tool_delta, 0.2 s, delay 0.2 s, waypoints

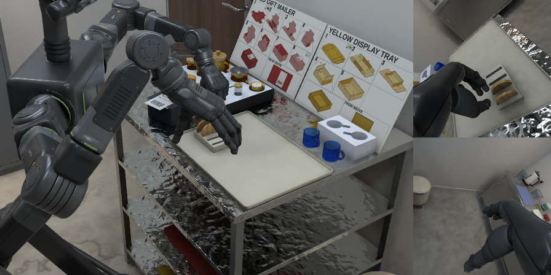R -1 621 976, 0 100 0, 99 0 -13, 96, tips 15 -12 123, 21 106 124, 4 106 125, -13 107 122, -28 104 102. L 17 928 1661, 0 100 1, -55 -1 84, 12, tips 15 -33 125, 24 -61 126, 6 -60 125, -10 -40 66, -22 -39 59. Base. Camera 1036, 0 53 85, 100 0 0

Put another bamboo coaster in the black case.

R500500500500501500500 L524471526500500500499t500499500i500500500m500500500r500500500l501500500 B500500499
